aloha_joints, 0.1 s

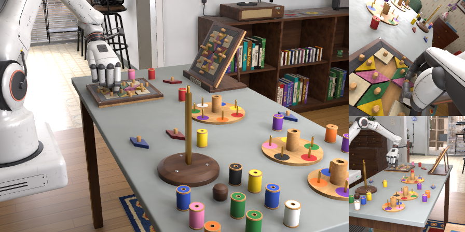R joints -56 41 80 -59 113 113, 441 380 776, 0 -5 -100, 2 -100 5, 0, tips 25 50 154, 26 78 157, 9 64 88, -15 60 80, -31 59 73. Torso joints 382. Base. Camera 75 -1003 1246, 38 85 -37, 91 -41 -1
[-0.975, 0.722, 1.397, -1.033, 1.979, 1.978, 0.00, 0.025, 0.050, 0.154, 0.026, 0.078, 0.157, 0.009, 0.064, 0.088, -0.015, 0.060, 0.080, -0.031, 0.059, 0.073, 0.382, 0.000, 0.000, 0.000]

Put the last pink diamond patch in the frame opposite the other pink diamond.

[-0.974, 0.721, 1.396, -1.035, 1.982, 1.976, 0.00, 0.024, 0.050, 0.154, 0.026, 0.078, 0.157, 0.009, 0.064, 0.088, -0.014, 0.060, 0.080, -0.031, 0.059, 0.073, 0.382, 0.000, 0.000, 0.000]
